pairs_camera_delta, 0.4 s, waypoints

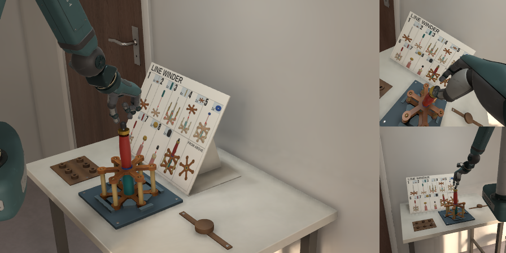R -173 -26 1400, -13 79 60, 80 -28 53, 13, tips 15 27 124, 16 67 126, 7 44 74. Camera 1538, -3 -92 -40

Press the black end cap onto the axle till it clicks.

position x=+0 y=-2 z=-1 rotation rx=-4.0 ry=-3.3 rz=-3.8 grip=-1 thumb thumb_x=+0 thumb_y=+0 thumb_z=+0 index index_x=-1 index_y=+0 index_z=+0 middle middle_x=+0 middle_y=+0 middle_z=+0
